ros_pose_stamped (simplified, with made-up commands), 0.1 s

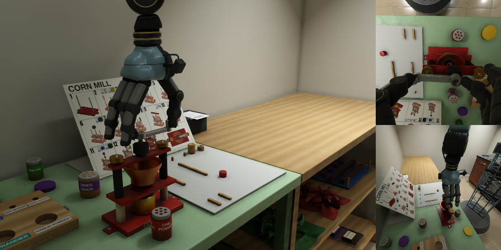R 679 -112 216, -2 -1 -100, 40 92 -2, 89, tips 0 -58 176, 30 95 176, 0 54 178, -30 96 176. Camera 320 546 431, 37 -89 -28, -92 -38 -1
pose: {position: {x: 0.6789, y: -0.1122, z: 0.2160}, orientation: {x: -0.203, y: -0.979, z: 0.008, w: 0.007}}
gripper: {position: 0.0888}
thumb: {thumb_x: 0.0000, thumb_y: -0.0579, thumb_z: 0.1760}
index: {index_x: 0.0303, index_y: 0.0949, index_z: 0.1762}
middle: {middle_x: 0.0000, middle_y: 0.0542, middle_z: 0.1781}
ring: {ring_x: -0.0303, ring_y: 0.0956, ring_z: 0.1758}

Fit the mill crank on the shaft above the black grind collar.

pose: {position: {x: 0.6790, y: -0.1122, z: 0.2028}, orientation: {x: -0.203, y: -0.979, z: 0.008, w: 0.008}}
gripper: {position: 0.0737}
thumb: {thumb_x: 0.0000, thumb_y: -0.0417, thumb_z: 0.1749}
index: {index_x: 0.0303, index_y: 0.0948, index_z: 0.1763}
middle: {middle_x: 0.0000, middle_y: 0.0294, middle_z: 0.1751}
ring: {ring_x: -0.0303, ring_y: 0.0952, ring_z: 0.1760}
